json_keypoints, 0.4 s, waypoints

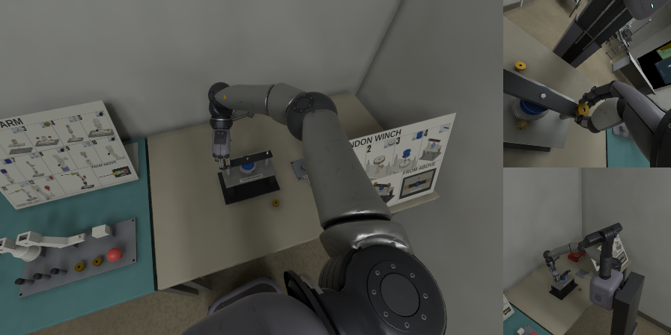R 503 -118 167, 0 -1 -100, -88 48 0, 17, tips 10 25 104, 21 54 105, 5 55 105, -8 36 47. Base. Head -24 57. Camera 115 -30 743, 49 -22 -84, -41 -91 0
{"arm": {"points": [502.5, -116.7, 287.0, 518.7, -126.4, 167.0, 486.6, -108.7, 166.9], "thumb": [10.1, 24.9, 103.6], "index": [20.6, 53.7, 105.0], "middle": [4.7, 54.6, 104.6], "ring": [-8.2, 35.9, 46.6]}, "base": [0.0, 0.0, 0.000], "head": [-0.419, 1.002]}

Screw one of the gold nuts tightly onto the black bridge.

{"arm": {"points": [502.7, -116.7, 287.1, 503.3, -127.1, 167.1, 502.0, -106.9, 167.1], "thumb": [18.3, 47.0, 95.3], "index": [18.0, 41.8, 101.0], "middle": [4.5, 44.8, 100.6], "ring": [-8.2, 35.5, 46.9]}, "base": [-0.1, 0.0, 0.000], "head": [-0.419, 0.999]}
